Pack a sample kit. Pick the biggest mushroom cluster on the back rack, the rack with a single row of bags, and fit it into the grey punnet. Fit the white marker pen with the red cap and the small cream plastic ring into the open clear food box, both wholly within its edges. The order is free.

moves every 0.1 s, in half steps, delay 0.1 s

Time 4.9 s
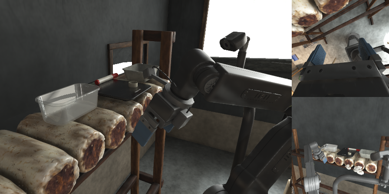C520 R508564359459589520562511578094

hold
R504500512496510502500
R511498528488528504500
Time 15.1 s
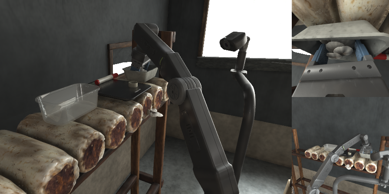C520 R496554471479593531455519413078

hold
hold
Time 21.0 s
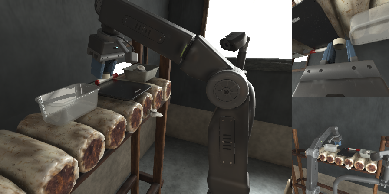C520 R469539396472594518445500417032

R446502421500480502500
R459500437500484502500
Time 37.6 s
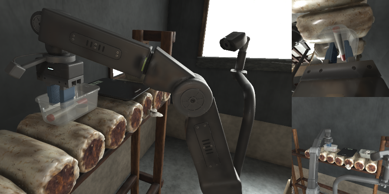C520 R450550371492600503408491538024

R542440489507500530500
R544462489505500530540
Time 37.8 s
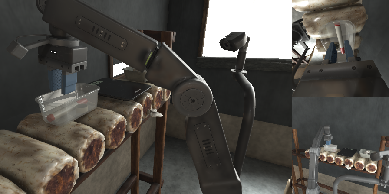C520 R453541370485599504408484537029

R536474491504500524532
R522484494502500516500
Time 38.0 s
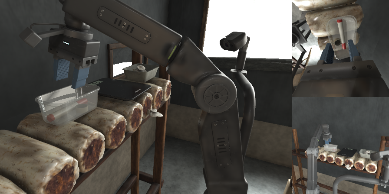C520 R458536369473596506411473536047

hold
hold
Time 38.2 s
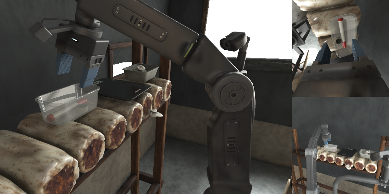C520 R460534368467594508413467536065

hold
hold
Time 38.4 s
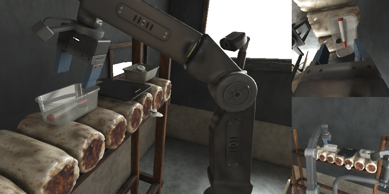C520 R461534368467594507413466536070

hold
hold
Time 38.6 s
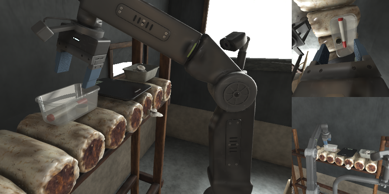C520 R461534368467594507413466536070

hold
hold
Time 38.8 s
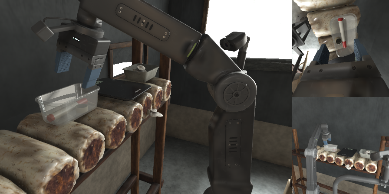C520 R461534368467594507413466536070

hold
hold
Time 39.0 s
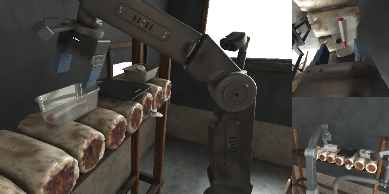C520 R461534368467594507413466536070

done
